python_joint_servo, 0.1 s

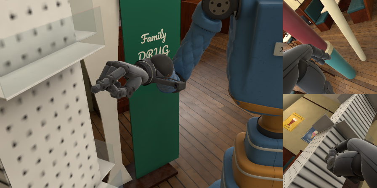R joints -2 24 20 130 -17 -39 38, 504 -487 1088, 79 -40 -47, 42 -21 88, 0, tips 35 77 95, 29 107 123, 6 40 65, -13 37 59. L joints 130 4 -81 75 86 -98 70, 497 -39 1321, 0 0 -100, -100 0 0, 96, tips 17 13 122, 29 -106 123, 6 -107 125, -18 -107 121. Torso joints 373. Camera 967 -290 1373, -85 -22 -48, -22 97 -6
right.servo_j([-0.027, 0.425, 0.351, 2.268, -0.305, -0.673, 0.659])
right.gripper.move(0.000)
right.move_thumb(0.035, 0.077, 0.095)
right.move_index(0.029, 0.107, 0.123)
right.move_middle(0.006, 0.040, 0.065)
right.move_ring(-0.013, 0.037, 0.059)
left.servo_j([2.266, 0.077, -1.411, 1.313, 1.500, -1.716, 1.228])
left.gripper.move(0.096)
left.move_thumb(0.017, 0.013, 0.122)
left.move_index(0.029, -0.106, 0.123)
left.move_middle(0.006, -0.107, 0.125)
left.move_ring(-0.018, -0.107, 0.121)
torso.move(0.373)

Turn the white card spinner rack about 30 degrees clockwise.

right.servo_j([-0.019, 0.427, 0.348, 2.255, -0.306, -0.668, 0.659])
right.move_index(0.029, 0.111, 0.121)
right.move_middle(0.006, 0.041, 0.065)
right.move_ring(-0.013, 0.037, 0.060)
